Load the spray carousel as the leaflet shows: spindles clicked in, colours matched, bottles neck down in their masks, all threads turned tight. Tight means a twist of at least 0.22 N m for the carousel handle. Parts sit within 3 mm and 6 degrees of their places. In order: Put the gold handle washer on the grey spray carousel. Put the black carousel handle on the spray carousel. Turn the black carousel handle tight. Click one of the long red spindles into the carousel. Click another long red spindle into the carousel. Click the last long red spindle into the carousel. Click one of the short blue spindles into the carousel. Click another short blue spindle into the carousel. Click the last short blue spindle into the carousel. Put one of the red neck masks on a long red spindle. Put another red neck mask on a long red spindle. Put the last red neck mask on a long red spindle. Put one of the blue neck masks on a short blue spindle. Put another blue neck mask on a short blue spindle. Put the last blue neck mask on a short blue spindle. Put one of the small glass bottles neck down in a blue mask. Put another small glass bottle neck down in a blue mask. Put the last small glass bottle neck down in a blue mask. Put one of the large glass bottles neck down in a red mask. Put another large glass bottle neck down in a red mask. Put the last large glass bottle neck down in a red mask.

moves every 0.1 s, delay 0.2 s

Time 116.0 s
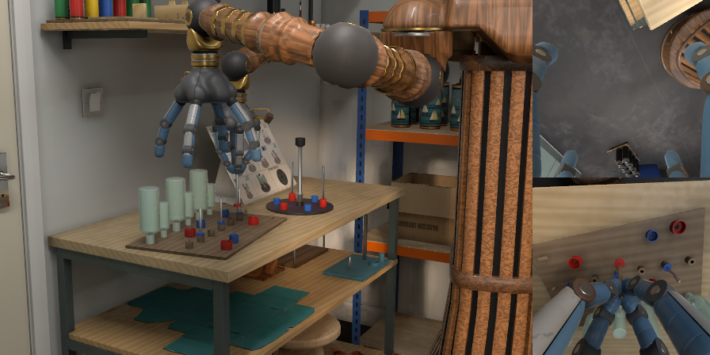C510 R480582746500600499402500480001t500490680i510500680m499510680r489500679e532492836 L467554627500600500527500596195t500610679i610500679m500390679r390500679e533501548

R524499548e537499533
R523499548e538497530
R522500548e540498529
R522499549e541498526
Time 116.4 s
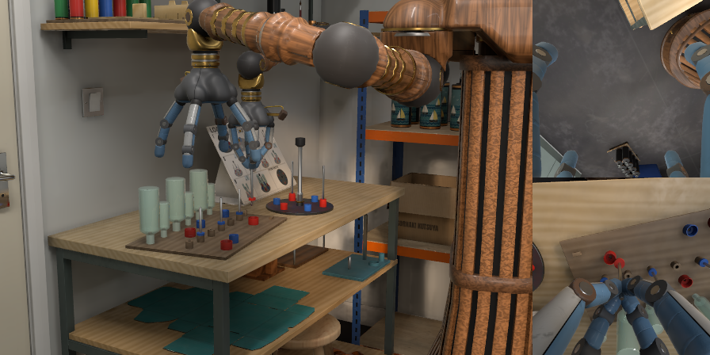C510 R490581767500600498402500480001t500490680i510500680m499510680r489500679e550491852 L467554627500600500527500596195t500610679i610500679m500390679r390500679e533501548

R522499549t500511493i484499490m502483489r512501493
R522499548501500500500
R522501548t500513493i482499489m502480488r514501492e544501520
R522502548t500514492i480500488m502479487r516501490e545499517
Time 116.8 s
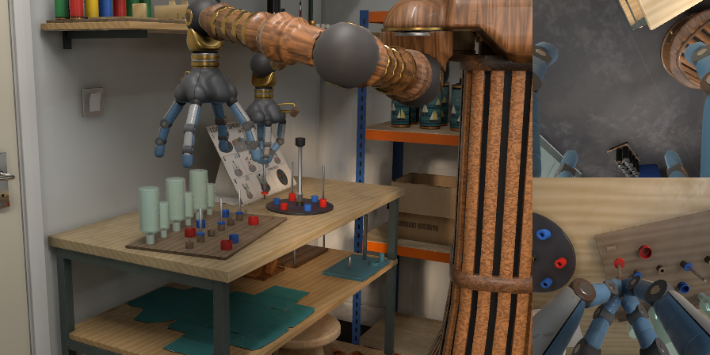C510 R499581789500600499402500480001t500490679i510500680m499510680r489500679e570491864 L467554627500600500527500596195t500610679i610500679m500390679r390500679e533501548

R522503548t500516491i478500486m502477485r518501489e543502514
R521505546501500500500r518500489e541504512
R520509542e536505509
R516513533e528506507
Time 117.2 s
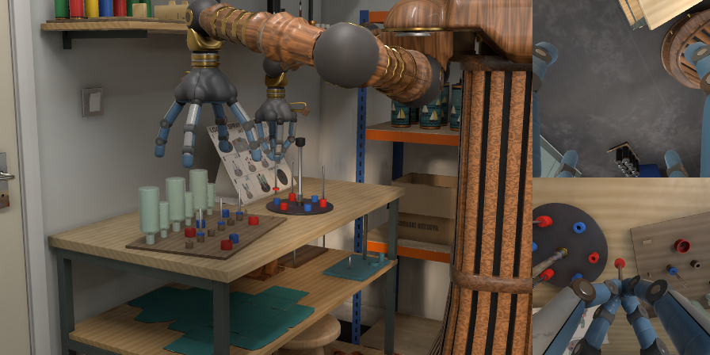C510 R508583809500600499402500480001t500490679i510500680m499510680r489500679e590491871 L467554627500600500527500596195t500610679i610500679m500390679r390500679e533501548

R511514524t500513492i481499488m502480487r515500491
R506513513t500515491i479499487m502478486r517500490
R504510505t500511493i484500490m502482489r512500493
R502505501t500513492i482500489m502480488r514500492
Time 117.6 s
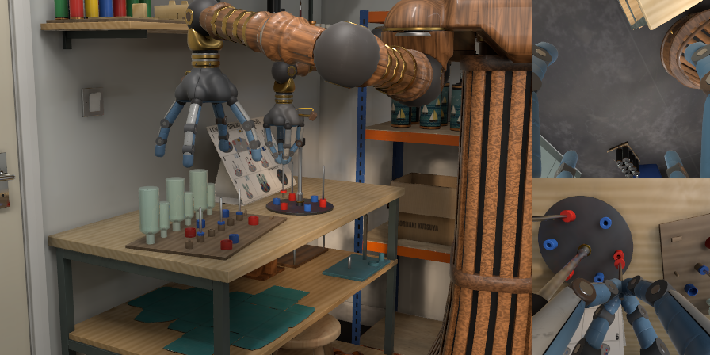C510 R513589821500600499402500480001t500490679i510500680m499510680r489500679e600495873 L467554627500600500527500596195t500610679i610500679m500390679r390500679e533501548

R501501500t500511493i484500490m502482489r512500493
hold
hold
hold
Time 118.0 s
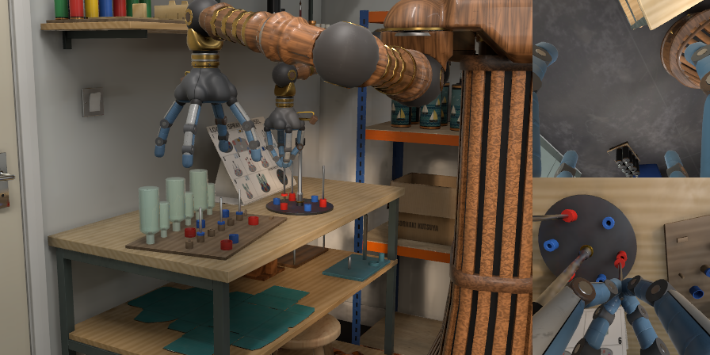C510 R513591821500600500402500480001t500490679i510500680m499510680r489500679e600496873 L467554627500600500527500596195t500610679i610500679m500390679r390500679e533501548

hold
hold
R501499499
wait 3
R501500499
R500501498
R500503498
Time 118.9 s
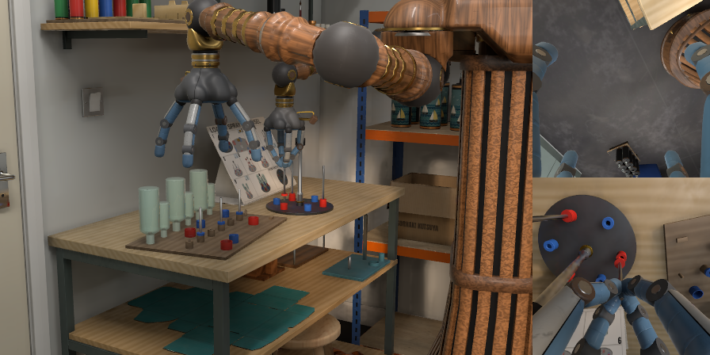C510 R513590821500600500402500480001t500490679i510500680m499510680r489500679e600496873 L467554627500600500527500596195t500610679i610500679m500390679r390500679e533501548

R500503498
R501503499
R501504500
R501505500
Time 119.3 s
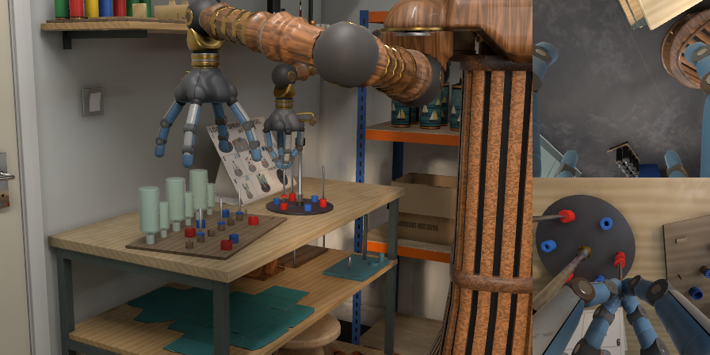C510 R512592820500600500402500480001t500490679i510500680m499510680r489500679e599497873 L467554627500600500527500596195t500610679i610500679m500390679r390500679e533501548

R501505501
R501504502
R502504502
R502505501
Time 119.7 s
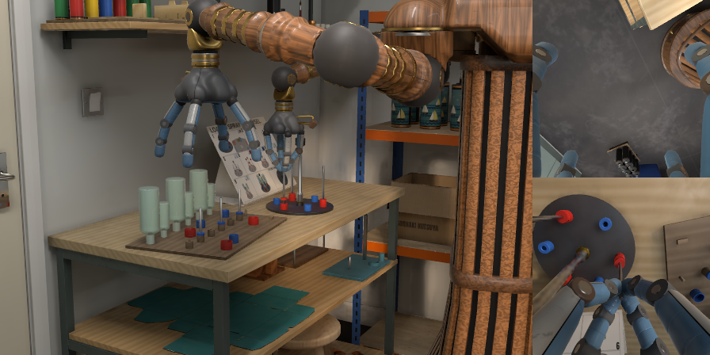C510 R512594820500600500402500480001t500490679i510500680m499510680r489500679e599498874 L467554627500600500527500596195t500610679i610500679m500390679r390500679e533501548

R502505500t499512494m503482490r511501494
R501505500
R501505501
R501506501t499512493i483499490m503481488r512500493
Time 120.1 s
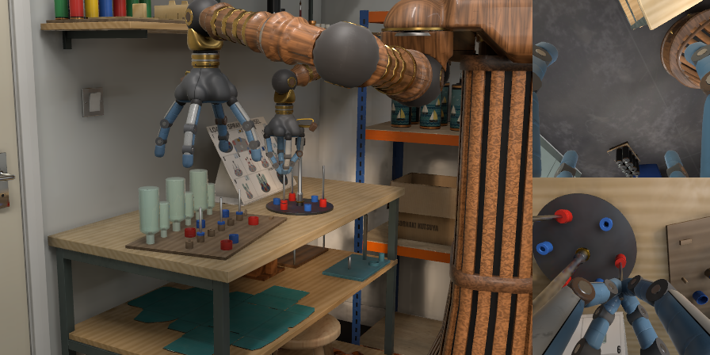C510 R513597820500600499402500480001t500490680i510500680m499510680r489500679e599500874 L467554627500600500527500596195t500610679i610500679m500390679r390500679e533501548

R501508500t499514492i481499489m503479487r514500492e496502500
R501510500t499515491i479499487m502477485r516500490
R500500501i478500486m501478486r520500487
R501499501500500500500
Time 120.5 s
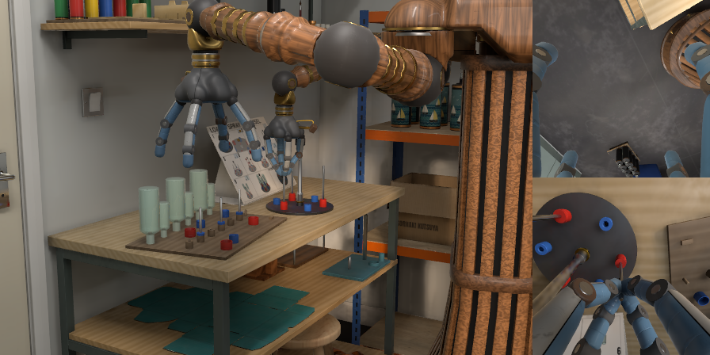C510 R512597820500600500402500480001t500490680i510500679m499510680r489500679e598499874 L467554627500600500527500596195t500610679i610500679m500390679r390500679e533501548

R501501500
hold
hold
hold
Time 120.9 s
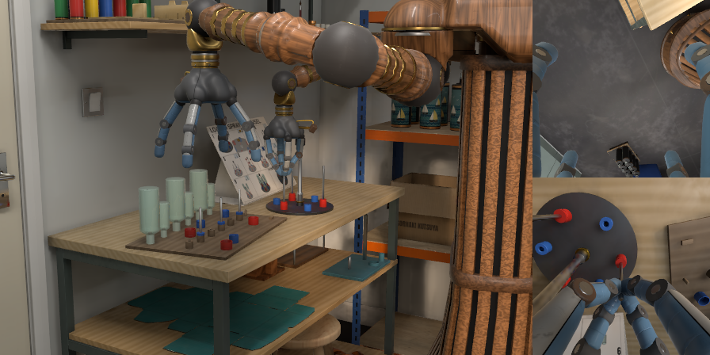C510 R512597821500600500402500480001t500490680i510500679m499510680r489499679e598499874 L467554627500600500527500596195t500610679i610500679m500390679r390500679e533501548

R501500500
R501498500
R501496500
R501496500
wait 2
